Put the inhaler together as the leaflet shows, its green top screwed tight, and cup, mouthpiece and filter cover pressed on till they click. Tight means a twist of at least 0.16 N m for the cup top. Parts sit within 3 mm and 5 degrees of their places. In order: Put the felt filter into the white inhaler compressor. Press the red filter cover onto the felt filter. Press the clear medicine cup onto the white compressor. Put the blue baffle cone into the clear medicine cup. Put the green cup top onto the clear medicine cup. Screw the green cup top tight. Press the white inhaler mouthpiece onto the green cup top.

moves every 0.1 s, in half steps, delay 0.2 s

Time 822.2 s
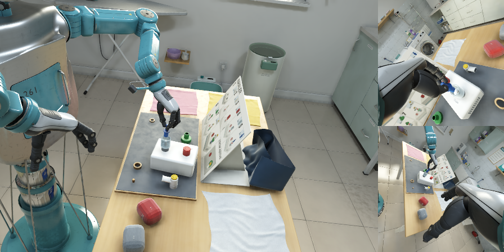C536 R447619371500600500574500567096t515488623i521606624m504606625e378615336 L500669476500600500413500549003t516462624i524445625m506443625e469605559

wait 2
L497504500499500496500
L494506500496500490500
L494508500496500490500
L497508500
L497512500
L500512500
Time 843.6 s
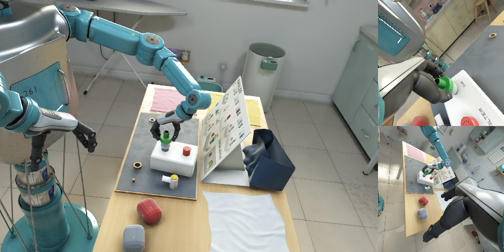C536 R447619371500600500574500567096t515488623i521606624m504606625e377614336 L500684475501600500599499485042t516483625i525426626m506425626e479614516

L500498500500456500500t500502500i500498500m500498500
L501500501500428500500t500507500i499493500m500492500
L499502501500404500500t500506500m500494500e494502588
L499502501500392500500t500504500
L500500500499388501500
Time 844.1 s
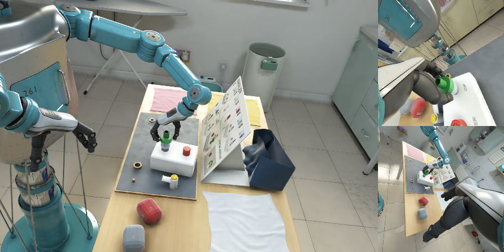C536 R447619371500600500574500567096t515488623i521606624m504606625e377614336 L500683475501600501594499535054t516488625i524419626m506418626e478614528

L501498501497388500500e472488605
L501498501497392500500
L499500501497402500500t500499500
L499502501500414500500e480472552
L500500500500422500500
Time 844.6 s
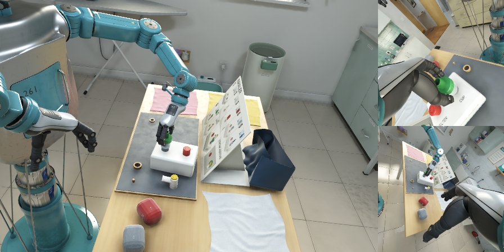C536 R447619371500600500574500567096t515488623i521606624m504606625e377614336 L500683475500600501523499597056t516489625i524418626m506418626e471611553

L499498499497430500500
L496500498497436500500
L497500500499438501500e487516518
L499500499500432500500e481546518
L501502501500422500500e478566509
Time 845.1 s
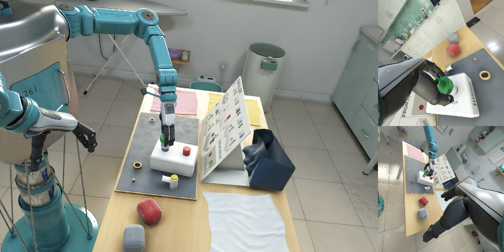C536 R447619371500600500574500567096t515488623i521606624m504606625e377614336 L500683475499600501461499592056t516489625i524418626m506418626e468607560

L503498500500412497500e486566494
L503498500500400497500
L504498499499394499500
L504500499500402500500
L500500500501418499500
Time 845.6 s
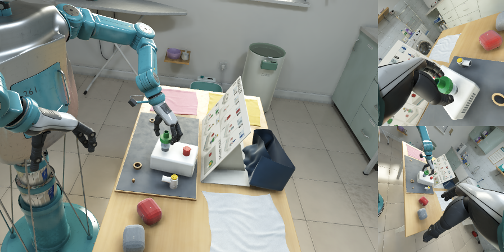C536 R447619371500600500574500567096t515488623i521606624m504606625e377614336 L500683475499600500406499534055t516489625i524418626m506418626e466623556

L499500501501452499500
hold
L500502500503498500500
hold
Lm500501500
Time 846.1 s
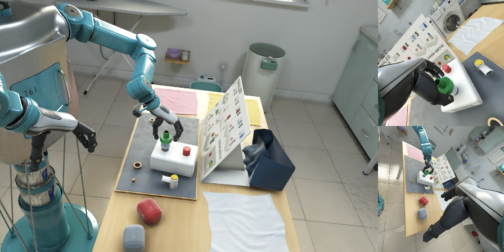C536 R447618371500600500574500567096t515488623i521606624m504606625e377614336 L500683475500600499400500496055t516489625i524418626m506418626e468628548

Lt499495500i500505500m500506500
L500502500500502500500
L500502500500504500500i500505500m500506500
L500500500500506500500t500496500i500506500m500506500
L500500500500522500500t500496500i500506500m500506500e498484518
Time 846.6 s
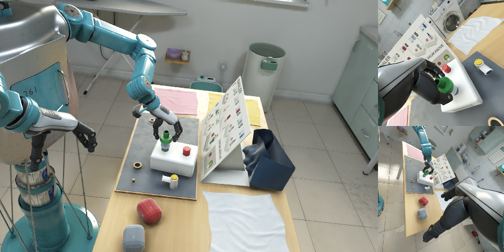C536 R447619371500600500574500567096t515488623i521606624m504606625e377614336 L500683475500600500400500497046t515484625i524422626m506424626e468628548

L500500500500544500500t500496500i500506500m500501500
L497500500500570503500t500494499i499503499m500503499
L497502500500594503500t501484497i499507498m500508497
L499502501499602501500t502475494i498512497m500513495
L497500500499596501500t502474493i499514497m500514495e496452531
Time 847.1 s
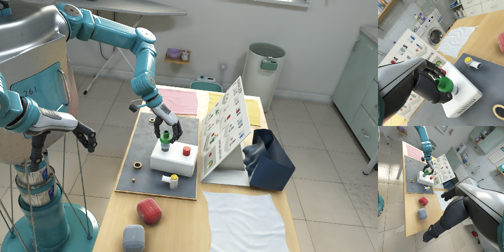C536 R447619371500600500574500567096t515488623i521606624m504606625e377614336 L500684475499600501411499545040t515482625i524426625m506426626e466622557

L497500500499586501500t501475494
L499500501499578501500t501476494
L499500501500572500500
L500500500500570500500i498513497
L500500500500574500500
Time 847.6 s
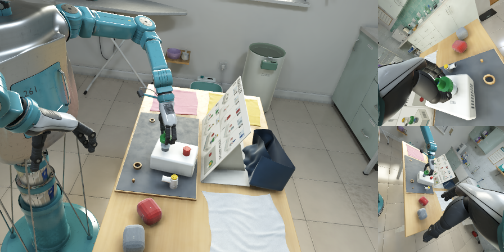C536 R447619371500600500574500567096t515488623i521606624m504606625e377614336 L500684475500600501467499595039t515481624i525427625m507426625e467613561

L500500500500578500500e521504464
L500500500500584500500
L500500500500596500500
L500500500499606501500
L500500500500610500500e533504401
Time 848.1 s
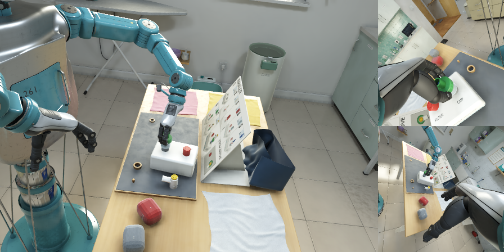C536 R447619371500600500574500567096t515488623i521606624m504606625e377614336 L500684475500600501540499592039t515481624i524427625m507427625e472615550

L500500500500612500500
L500500500501612499500
L500500500501608499500
L500498500501592499500
L500498500501568499500e503490442
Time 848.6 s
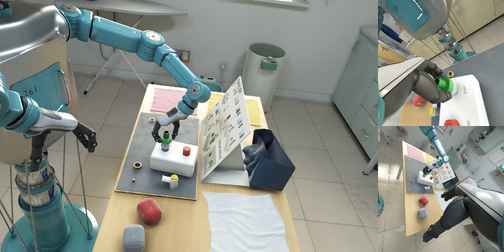C536 R447619371500600500574500567096t515488623i521606624m504606625e377614336 L500684475500600499599500515039t515481624i524427625m507427625e478617523

L500498500501538499500
hold
hold
Lt501476494i498512498m499512497
Lt500488498i499506499m500506499
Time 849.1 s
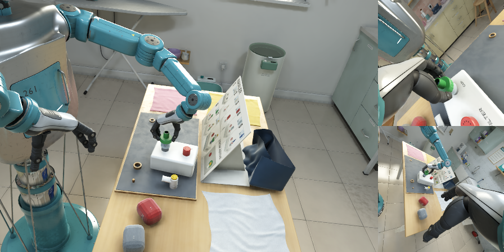C536 R447619371500600500574500567096t515488623i521606624m504606625e377614336 L500684475501600500599499484039t516481624i524427625m506427625e478615516

L500498500500498500500t500501500i501500500m501500500
L500500500500496500500i500499500m500499500
L500500500500490500500t500501500i500499500m500499500
L500500500500476500500t500501500i499498500m500498500
L500500500500456500500t500503500i500497500m500497500
L500500500500428500500t500507500i500492500m500493500
L500500500500404500500t500506500i500494500e493502589
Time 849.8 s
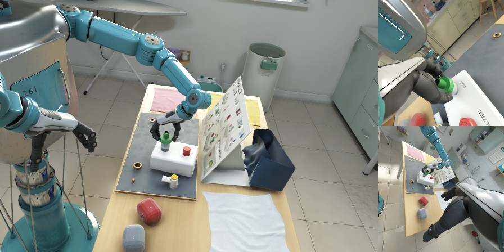C536 R447619371500600500574500567096t515488623i521606624m504606625e377614336 L500684475501600500600499497045t515484625i524424625m507424626e478616519

L500500503500392500500t500503500
L500500503500390500500i499499500
L500500500499388501500e469490608
L500500500497390500500
L499500501497400500500
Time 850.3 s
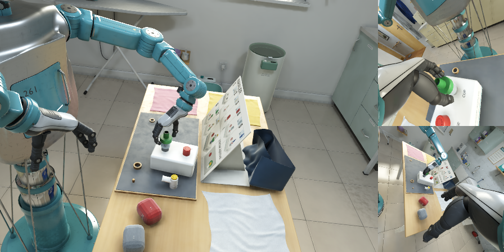C536 R447619371500600500574500567096t515488623i521606624m504606625e377614336 L500684475501600502565498576056t515489625i524418626m507418626e474616545

L499500501499412499500
L500500500499420499500
L499500499497426500500
L496500498499430501500e485502522
L497500497499430501500e481528518
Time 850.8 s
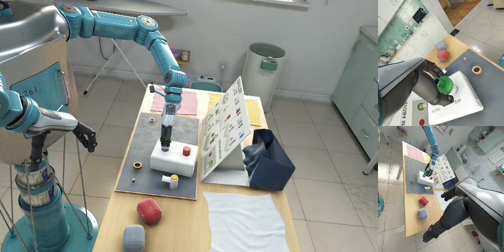C536 R447619371500600500574500567096t515488623i521606624m504606625e377614336 L501684476501600502486498599057t515489625i524417626m507418626e468611559

L500500500500422500500e477554511
L503500500500414500500e480562499
L503498500499404499500
L503498500500396497500
L501498499500398497500
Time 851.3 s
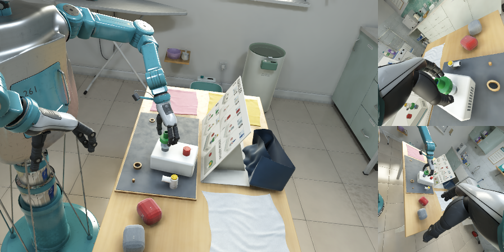C536 R447619371500600500574500567096t515488623i521606624m504606625e377614336 L500684475498600501425498566057t515489625i524417626m507418626e464623560

L501500499501408499500
L500500500501434499500
hold
L500502500503492500500
hold
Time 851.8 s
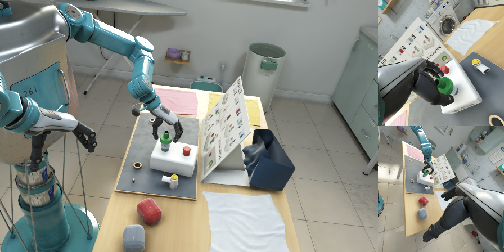C536 R447619371500600500574500567096t515488623i521606624m504606625e377614336 L500683475500600499400500497057t515489625i524417626m507418626e466632548

hold
hold
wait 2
L500502500
hold
hold
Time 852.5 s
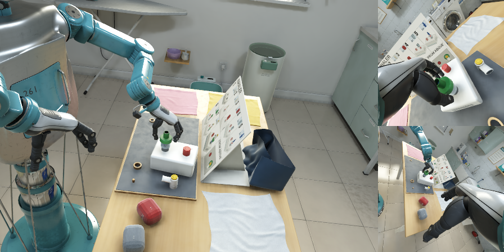C536 R447619371500600500574500567096t515488623i521606624m504606625e377614336 L500684475499600500400500496057t515489625i524417626m507418626e466633547

Lm500501500
L500500500500502500500t500495500i500505500m500506500
L500500500500504500500
L500500500500504500500i500505500m500506500e503492506
L500500500500510500500t500496500i500505500m500506500
L500500500500530500500t500496500i500505500m500506500
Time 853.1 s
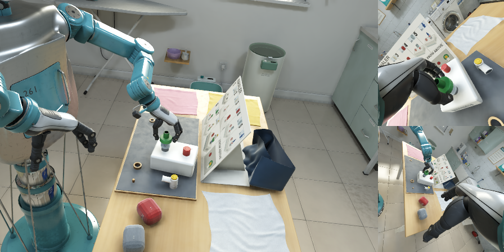C536 R447619371500600500574500567096t515488623i521606624m504606625e377614336 L500684475500600500400500499046t516485625i524423626m507424626e466632548

L500502500500554500500t500496500i500506500m500501499
L497502500499582501500t499499500i500501500m500502499
L497502500499600501500t500490498i500504499m500506498
L499502501499600501500t501480496i499509498m500512497e493450545
L499502501499592501500t502474493i499513497m499515495
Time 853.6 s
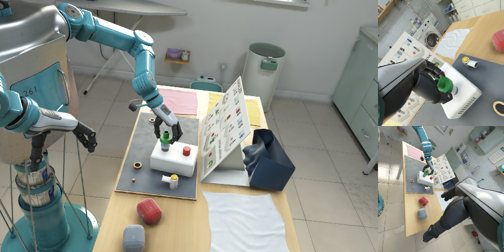C536 R447619371500600500574500567096t515488623i521606624m504606625e377614336 L500684475500600501420499560041t516482624i524426625m506426626e464625559

L499500501499584501500e511456506
L500500500500578500500t502474493i499514497m500516495
L501500501500576500500
L501500501500576500500i498514497
L500500500500580500500
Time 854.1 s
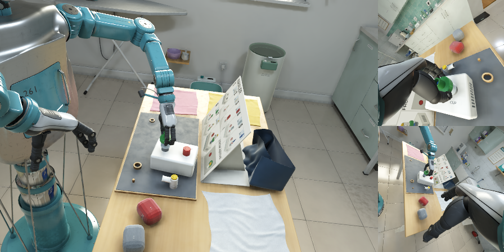C536 R447619371500600500574500567096t515488623i521606624m504606625e377614336 L500684475500600501475499597039t516481624i524427625m507427625e466615560

L500500500500584500500
L500500500499578501500
L499500499499566501500
L499498499500560500500
L500498500503558500500
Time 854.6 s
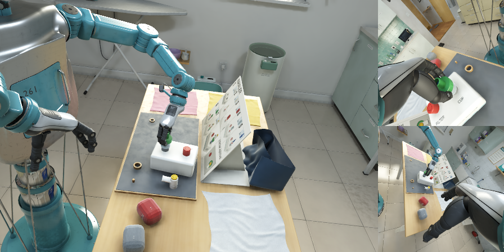C536 R447619371500600500574500567096t515488623i521606624m504606625e377614336 L500684475500600500542500591039t517481624i524427625m507427625e471619550

L500500500503556500500
L500500500501556499500t499474493
L500498500500558500500e518494443
L500498500500558500500
L500500500501556499500
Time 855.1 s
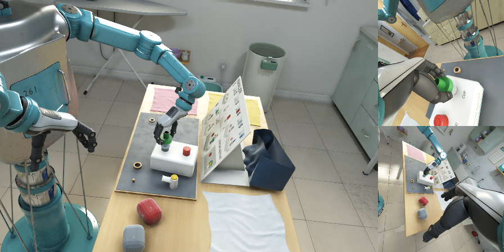C536 R447619371500600500574500567096t515488623i521606624m504606625e377614336 L500684475500600500581500558039t517481624i524427625m507427625e475620536

L500500500501556499500e512490442
L500500500503558500500
L500498500503556500500t497474493m499514496
L500500500500478500500
Lt495473493m500512496
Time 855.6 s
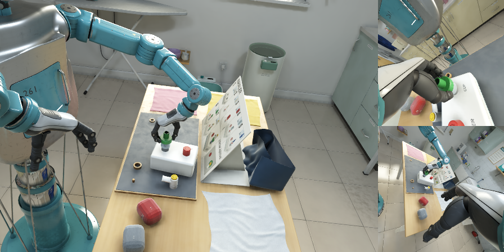C536 R447619371500600500574500567096t515488623i521606624m504606625e377614336 L500684475500600500599500511039t520481624i523427625m506428625e478618521

hold
hold
Lt501474493i499513497m500515495
Lt500486498i499506499m500508498
L501498499t499500500i499500500m499500500
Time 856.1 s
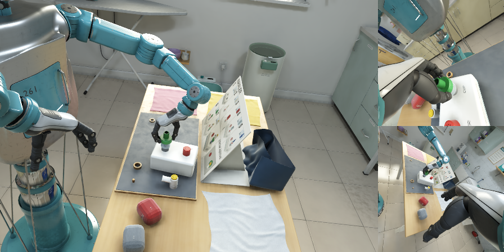C536 R447619371500600500574500567096t515488623i521606624m504606625e377614336 L500684475500600500595500530039t515481624i524427625m506427626e477619527

Lt500501500i499499500m500499500
L501496499t500501500i500498500m500498500
L500490497t500501500i500498500m500498500
L500482500t499502500i500498500m500498500
L500474497500496500500t500507500i500493500m500493500
